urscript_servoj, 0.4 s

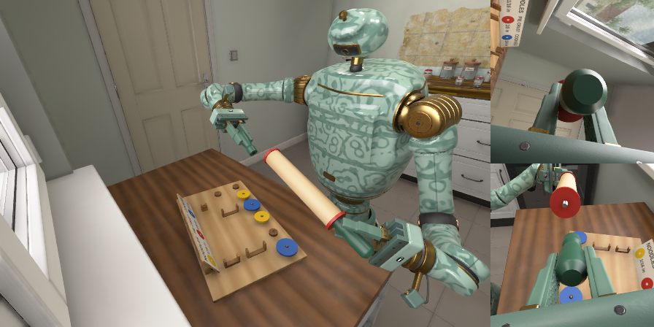R joints 97 47 -78 103 -64 60 -80, 502 -48 246, -4 88 -46, 96 16 23, 28. L joints 6 17 32 113 136 -80 -122, 468 309 161, 65 -73 23, 1 31 95, 25. Torso joints 250. Base. Camera 807 528 520, -41 -78 -48, -87 49 -5
servoj([1.6988, 0.8208, -1.3590, 1.7992, -1.1191, 1.0514, -1.4025]) # right
rq_move(190) # right
servoj([0.1032, 0.2901, 0.5563, 1.9804, 2.3756, -1.3979, -2.1293]) # left
rq_move(197) # left
set_torso([0.250])
set_base([0.000, 0.000, 0.0000])

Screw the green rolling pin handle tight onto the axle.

servoj([1.5891, 0.7873, -1.2722, 1.8457, -1.0251, 0.9033, -1.4029]) # right
rq_move(252) # right
servoj([0.1037, 0.2847, 0.5566, 1.9793, 2.3811, -1.3955, -2.1304]) # left
rq_move(253) # left
set_base([0.000, 0.000, -0.0001])
